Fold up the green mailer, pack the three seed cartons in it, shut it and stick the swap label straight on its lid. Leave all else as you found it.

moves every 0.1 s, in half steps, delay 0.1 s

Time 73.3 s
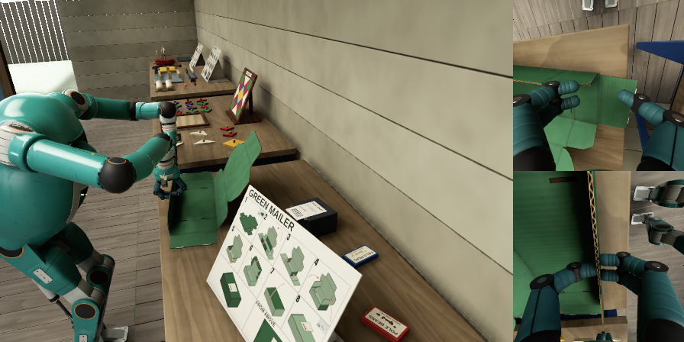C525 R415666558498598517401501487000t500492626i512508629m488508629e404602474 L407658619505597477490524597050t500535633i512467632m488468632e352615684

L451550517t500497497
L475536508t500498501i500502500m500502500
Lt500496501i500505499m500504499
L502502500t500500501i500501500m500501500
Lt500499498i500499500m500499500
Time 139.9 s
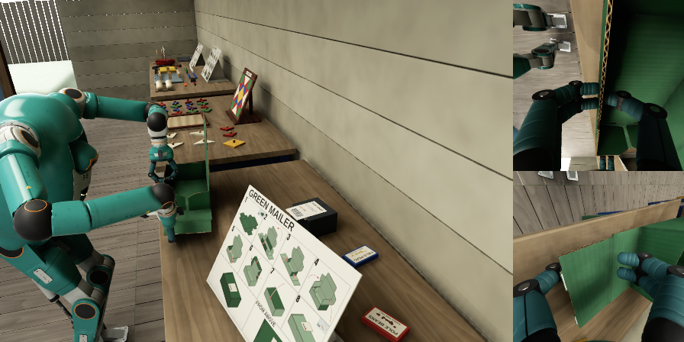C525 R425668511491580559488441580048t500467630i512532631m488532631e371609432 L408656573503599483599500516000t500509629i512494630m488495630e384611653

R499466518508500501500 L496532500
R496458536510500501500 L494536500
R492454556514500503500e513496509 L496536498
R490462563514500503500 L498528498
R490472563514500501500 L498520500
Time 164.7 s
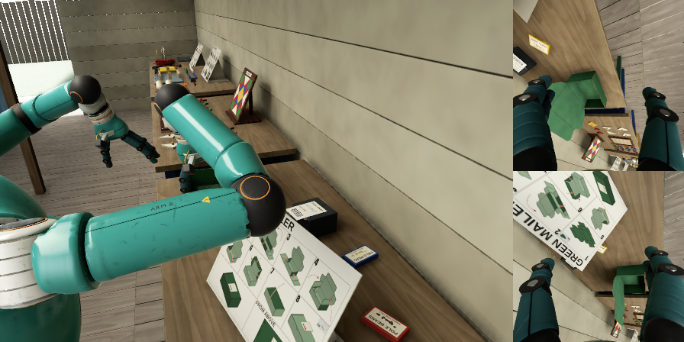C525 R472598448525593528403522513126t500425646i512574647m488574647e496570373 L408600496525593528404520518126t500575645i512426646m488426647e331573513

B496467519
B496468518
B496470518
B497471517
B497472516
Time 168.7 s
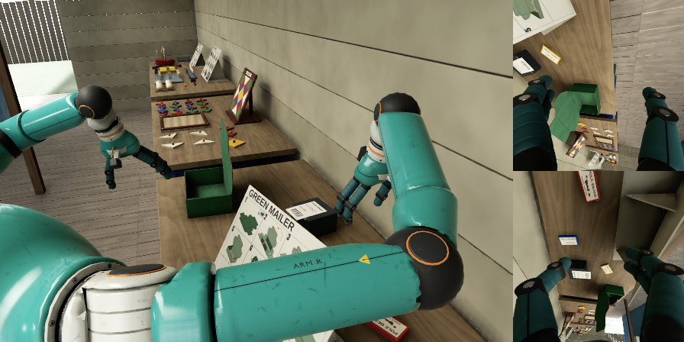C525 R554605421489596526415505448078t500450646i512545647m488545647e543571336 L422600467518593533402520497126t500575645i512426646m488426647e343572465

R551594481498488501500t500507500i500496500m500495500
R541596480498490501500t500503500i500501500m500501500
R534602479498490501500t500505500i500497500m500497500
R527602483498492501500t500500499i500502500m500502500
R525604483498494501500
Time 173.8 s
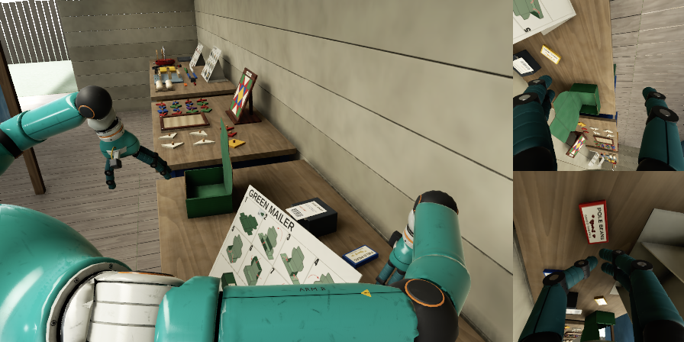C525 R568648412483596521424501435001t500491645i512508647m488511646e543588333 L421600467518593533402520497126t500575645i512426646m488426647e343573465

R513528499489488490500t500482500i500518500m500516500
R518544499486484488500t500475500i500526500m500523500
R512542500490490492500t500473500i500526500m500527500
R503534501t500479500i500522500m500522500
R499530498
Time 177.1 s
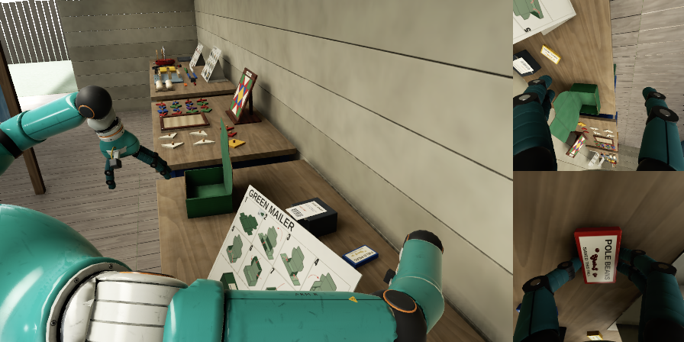C525 R571675411488598512430500429049t500467645i512534646m488534646e539600342 L421600467518593533402520497126t500575645i512426646m488426647e344573465

R500480500
R500456500
R498428501
R496410500e512452486
R493398504500502500500e512446488
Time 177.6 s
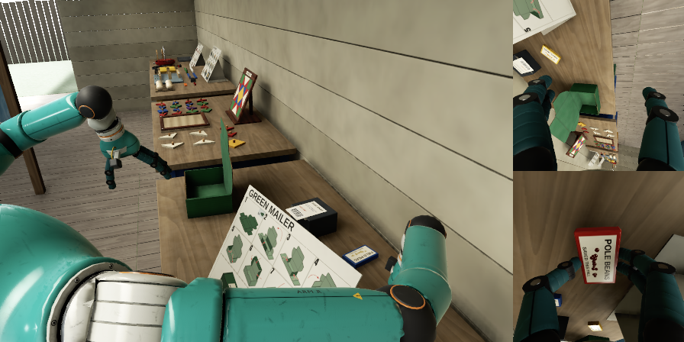C525 R571663411488598513430500429049t500467645i512534646m488533646e541596340 L421600467518593533402520497126t500575645i512426646m488426647e344573465

R486394508501504502500e508450493
R481392514501504502500
R477392516503506501500
R474398516502508499500
R471396518502510499500
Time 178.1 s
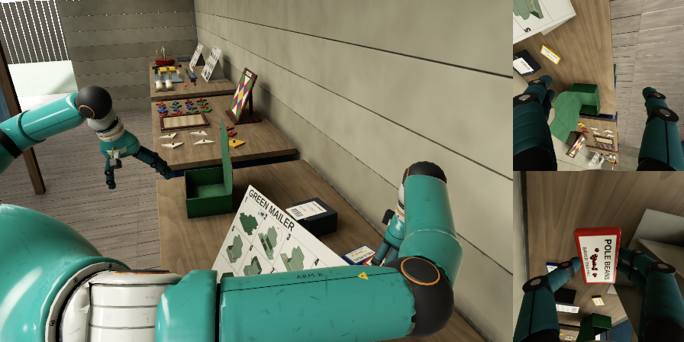C525 R567634414489598515426502432049t500467645i512534646m488533646e543583338 L421600467518593533402520497126t500575645i512426646m488426647e343573465

R466396518503512501500
R460398519504514500500
R454404521504516500500
R445410522506520499500e498462508
R428424520508524498500e497466499
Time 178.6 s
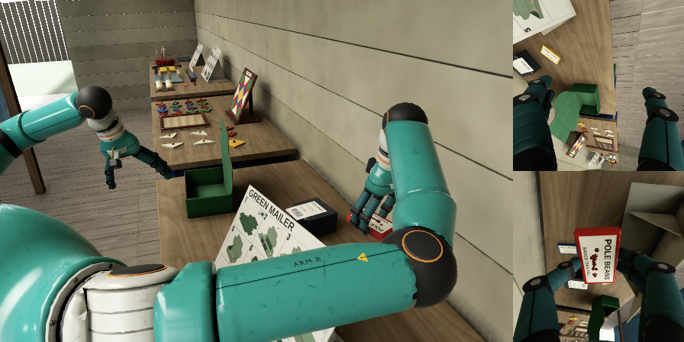C525 R556607420493598520418505443049t500467645i512534646m488533646e543573339 L421600467518593533402520497126t500575645i512426646m488426647e343573465

R414442517508528498500e498476497
R401460513509528499500
R393482509507526500500
R390488508506526499500
R390494508506526499500
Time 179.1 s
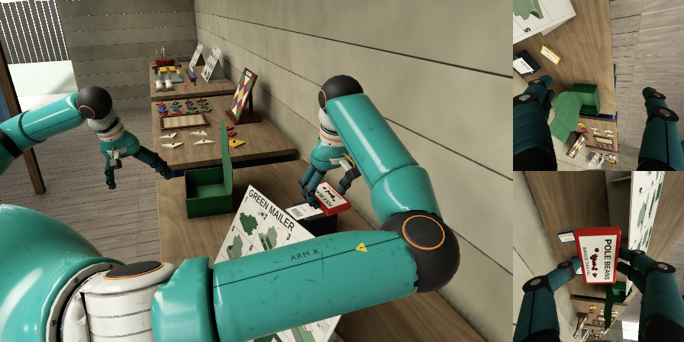C525 R531595424502596528407512466049t500467645i512534646m488533646e542567339 L421600467518593533402520497126t500575645i512426646m488426647e344573465

R392504514509528499500
R393516520509532499500
R401534530509532499500
R411546535508532498500
R426554536508530498500
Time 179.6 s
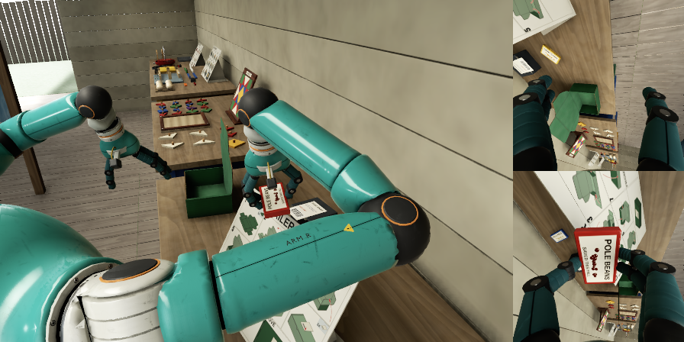C525 R503599430513593534401516494049t500467645i512534646m488533646e539568352 L421600467518593533402520497126t500575645i512426646m488426647e344573465

R441548531508524498500
R466530518504514500500
hold
R500500500
hold
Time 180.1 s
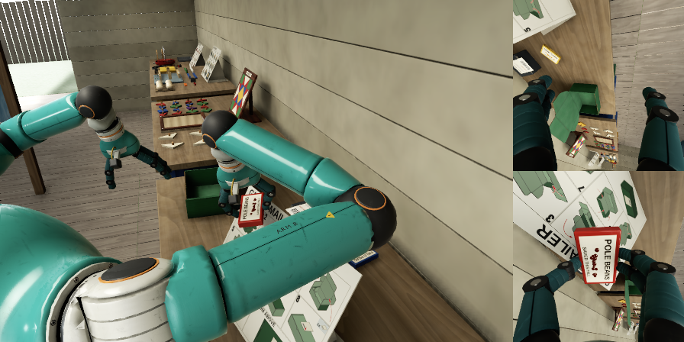C525 R492607435520591536402518510049t500467645i512534646m488533646e534572366 L421600467518593533402520497126t500575645i512426646m488426647e344573465

hold
B500501497
B500504492
B500507487
B500510481
B500513476
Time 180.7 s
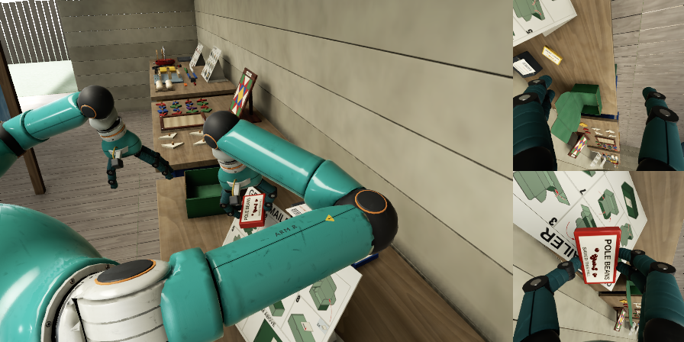C525 R493607434520591535402517511049t500467645i512534646m488533646e534573363 L423600467519593533402520499126t500575645i512426646m488426647e345573467

B500515471
B501517465
B501520460
B501523456
B501525452
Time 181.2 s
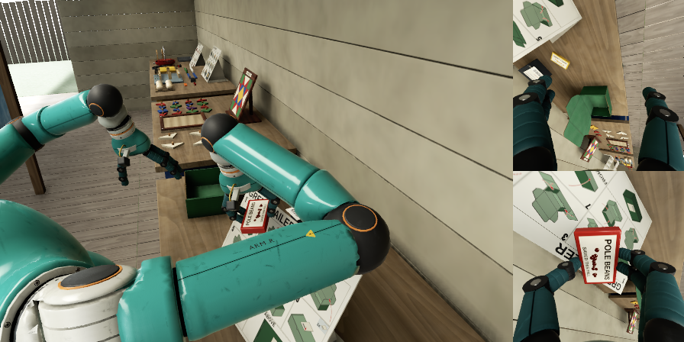C525 R495607427524591533404517523049t500467645i512534646m488533646e527573352 L429600469523593530403520511126t500575645i512426646m488426647e352573478

B501527447
B501529443
B501531440
B501532436
B502534433
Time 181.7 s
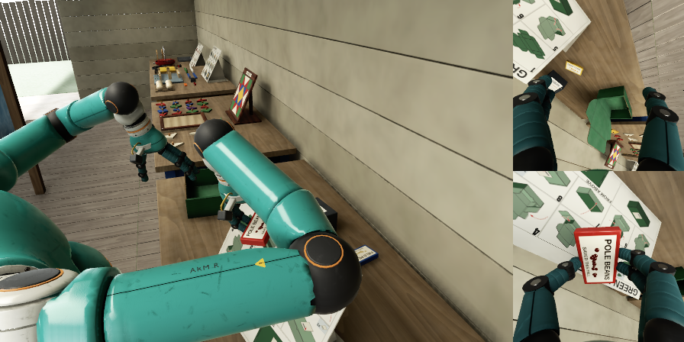C525 R497607416531591527411517542049t500467645i512534646m488533646e513573336 L441600470528593525407520531126t500575645i512426646m488426647e367573495

B502535431
B502537428
B502538426
B503539424
B503539423
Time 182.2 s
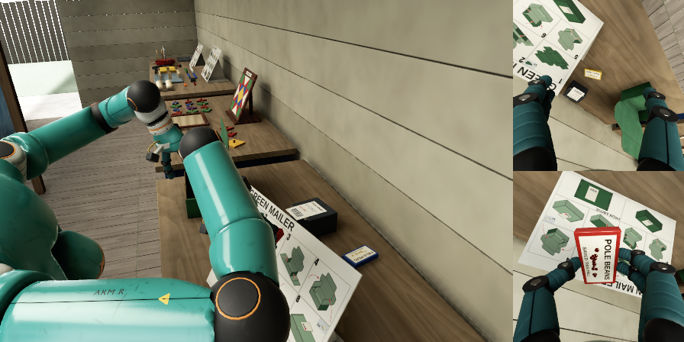C525 R495607401537591518425517564049t500467645i512534646m488533646e489573319 L456600468534593516418520554126t500575645i512426646m488426647e391573511

B503539422
B502539423
B502540422
B502539423
B503539424
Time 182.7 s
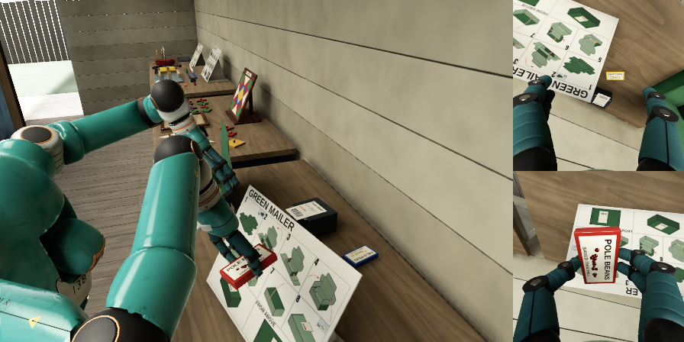C525 R489607385540591506447517583049t500467645i512534646m488533646e460573309 L471600461537593506438520576126t500575645i512426646m488426647e422573521

B503538425
B502537426
B502536429
B502535431
B502534434
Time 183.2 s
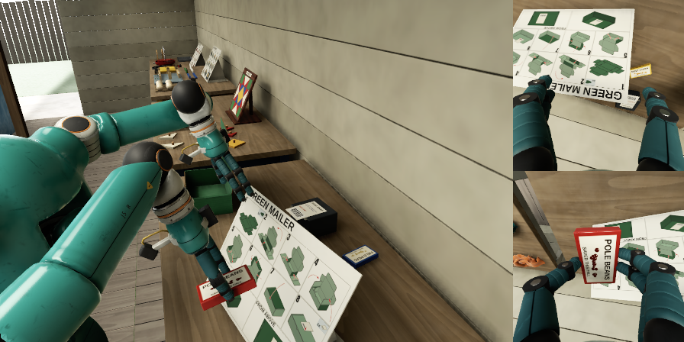C525 R480607373540591495473517595049t500467645i512534646m488533646e430573308 L483600450537593495461520590126t500575645i512426646m488426647e453573522

B501533436
B501530440
B501528444
B501527448
B501525452
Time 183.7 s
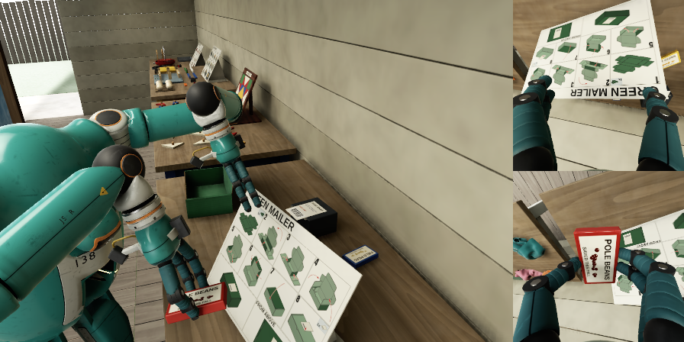C525 R469607365538591486496517598049t500467645i512534646m488533646e406573313 L490600439535593486484520597126t500575645i512426646m488426647e478573516

B501522457
B501519461
B500517466
B500515472
B500512477
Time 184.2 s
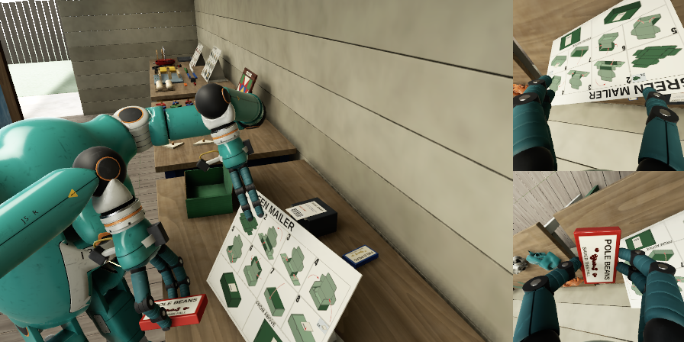C525 R461607361535591480512517598049t500467645i512534646m488533646e390573320 L494600431532593481499520598126t500575645i512426646m488426647e494573509

L500500500 B500509482
B500506488
B500503493
hold
hold
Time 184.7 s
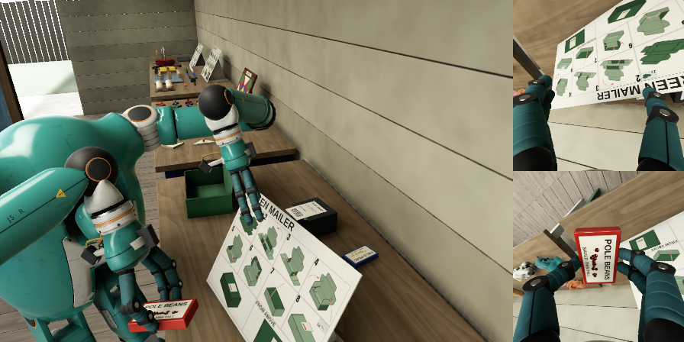C525 R458607359534591478518517597049t500467645i512534646m488533646e385573323 L495600427531593479505520598126t500575645i512426646m488426647e500573505

hold
hold
L529490519504488505500t500496500i500504500m500503500e496474522
L558482539507476510500t500488500i500512500m500512500e489450543
L578482550508472511500t500488500i500512500m500512500e485446551
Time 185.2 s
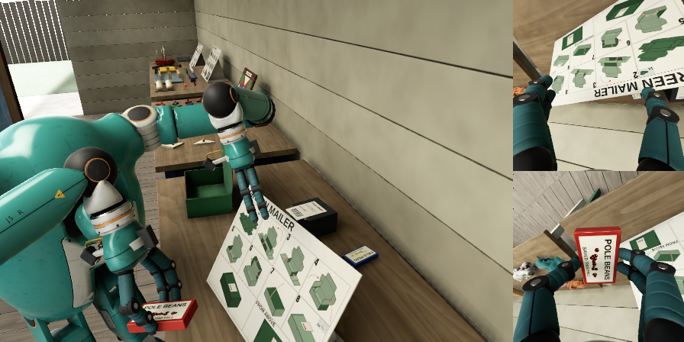C525 R458607359534591478518517597049t500467645i512534646m488533646e385573323 L499599430530594483499518598126t500572646i512429647m488428647e500571507

L587488555505474511500t500490500i500512500m500511500e486466545
L591500557505476511500t500493500i500512500m500511500e491494536
L592508555506480508500t500495500i500512500m500511500e493502527
L592518552505482506500t500495500i500512500m500511500
L589528551504484505500t500494500i500505500m500504500
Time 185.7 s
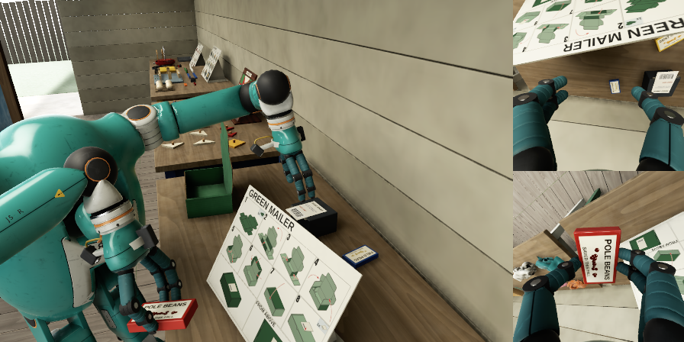C525 R458607359534591477518517597049t500467645i512534646m488533646e384572323 L523598445523597494476512596092t500558646i512449647m488448647e496564518

L586538551505484504500t500492500i500504500m500504500
L585542549505484504500t500491500m500504500
L578552547504486505500t500501500i500504500m500503500
L572566544504488505500t500495500i500509500m500508500
L565574539505488504500t500497500i500501500m500501500
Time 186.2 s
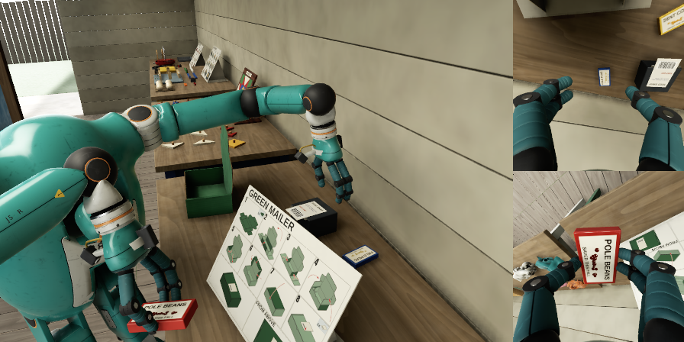C525 R458607359534591478518517597049t500467645i512534646m488533646e384572323 L546610459518598501462506592078t500550646i512456647m488454647e496568520

L560580535504488502500i500501500m500502500
L555584532501490502500i500496500m500498500
L552586531501492502500
L548590529503494500500
L544592527503494500500
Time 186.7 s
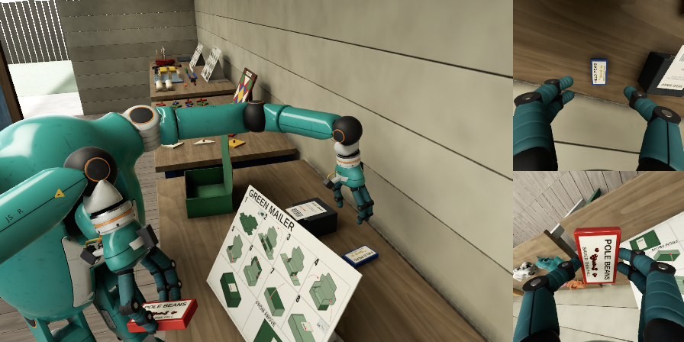C525 R457607359534591477518517597049t500467645i512534646m488533646e384572323 L561633469514599505453502588074t500546646i512456647m488456647e498578516

L539592523501494502500
L535590521
L526576516502498499500
L518556511
L509530506
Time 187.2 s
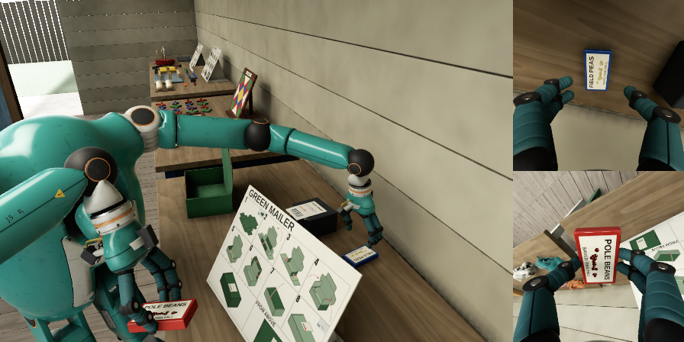C525 R458607359534591477518517597049t500467645i512534646m488533646e384572323 L570656474512599507450500586074t500546646i512455647m488455647e499589507

hold
L500500500
hold
L500506500t500501500
L502532496t500497500i500503500m500503500
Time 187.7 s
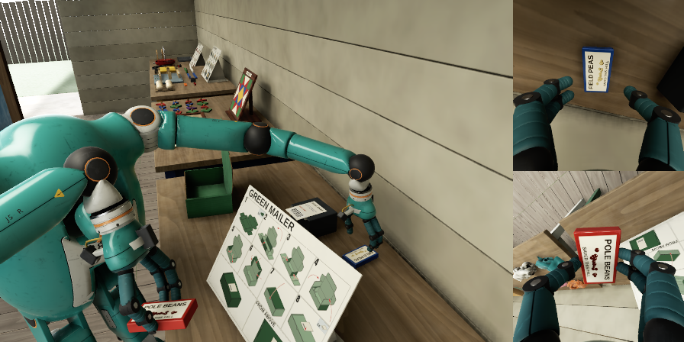C525 R457607359534591477518517597049t500467645i512534646m488533646e384572323 L571659475512599507450500586074t500546646i512455647m488455647e499591506

L504560492t500498500i500502500m500502500
L504564495t500496500i500503500m500503500
L503550498t500490499i500508499m500508499
L502532499t500496500i500504500m500504500
L500518500t500494499i500506500m500505500
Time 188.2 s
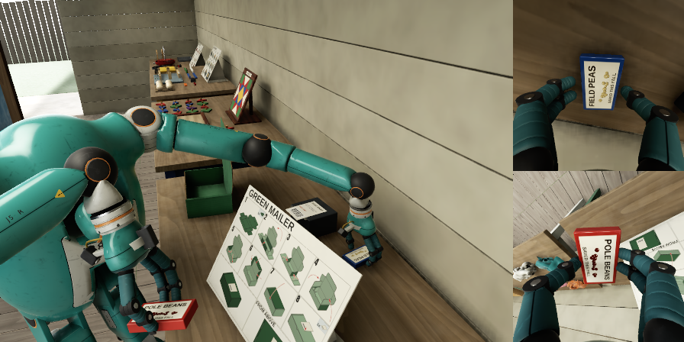C525 R458607359534591477518517597049t500467645i512534646m488533646e384572323 L572672474512599507450500586061t500539646i512461646m488461647e498598499

L500508500t500501500i500499500m500499500
hold
Li500498501
Lt500496500i500503501m500505500
Lt500495500i500504501m500505500
